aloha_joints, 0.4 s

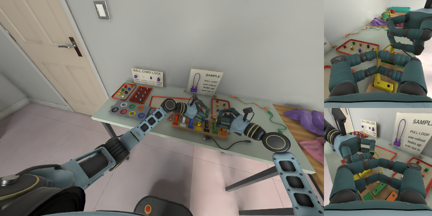R joints 2 36 -3 115 80 -44 51, 542 -172 111, 68 69 -24, 72 -70 0, 0, tips 19 -3 109, 19 6 111, -19 5 110, -19 -5 110. L joints 37 4 -36 76 80 -49 34, 560 -133 89, 25 -94 -25, -97 -25 0, 0, tips 19 7 110, 19 -10 110, -19 -6 109, -19 6 109. Torso joints 589. Base. Camera 131 18 512, 69 16 -71, 22 -97 0
[0.640, 0.063, -0.626, 1.334, 1.393, -0.861, 0.595, 0.00, 0.019, 0.007, 0.110, 0.019, -0.010, 0.110, -0.019, -0.006, 0.109, -0.019, 0.006, 0.109, 0.043, 0.629, -0.046, 2.007, 1.394, -0.775, 0.891, 0.00, 0.019, -0.003, 0.109, 0.019, 0.006, 0.111, -0.019, 0.005, 0.110, -0.019, -0.005, 0.110, 0.589, 0.000, 0.000, 0.000]

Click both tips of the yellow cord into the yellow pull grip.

[0.634, 0.050, -0.626, 1.304, 1.402, -0.852, 0.562, 0.00, 0.019, -0.002, 0.104, 0.019, 0.003, 0.102, -0.019, 0.003, 0.102, -0.019, -0.004, 0.102, 0.043, 0.629, -0.046, 2.007, 1.394, -0.775, 0.891, 0.00, 0.019, 0.010, 0.097, 0.019, -0.016, 0.089, -0.019, -0.014, 0.090, -0.019, 0.014, 0.089, 0.589, 0.000, 0.000, 0.000]
